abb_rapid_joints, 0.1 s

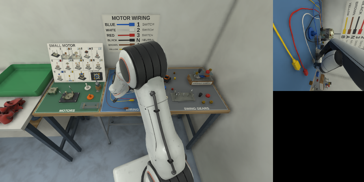R joints -7 28 119 -113 56 66, 632 -143 31, -7 -75 -65, 99 -12 4, 4, tips 21 48 177, 22 85 178, 9 61 105, -14 57 94, -30 56 84. Torso joints 500. Base. Camera 17 129 717, 64 -24 -73, -35 -94 0
MoveAbsJ [-6.7,27.6,119.1,-113.5,56.2,65.6], vmax, fine, tool0;
g_MoveTo 4.5;
Set_thumb [21.4,47.7,176.6];
Set_index [22.0,85.4,178.4];
Set_middle [9.3,61.5,105.0];
Set_ring [-14.0,57.2,93.7];
Set_little [-30.0,55.7,84.3];
Set_torso [500.2];
Set_base [0.0,0.0,0.0];

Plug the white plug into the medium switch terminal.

MoveAbsJ [-6.9,29.2,118.6,-114.0,56.7,66.9], vmax, fine, tool0;
g_MoveTo 4.6;
Set_thumb [20.7,47.6,176.8];
Set_index [21.9,85.7,178.3];
Set_middle [9.2,60.9,104.6];
Set_ring [-14.1,57.1,93.6];
Set_little [-29.7,55.8,84.0];
Set_base [0.0,0.1,0.0];
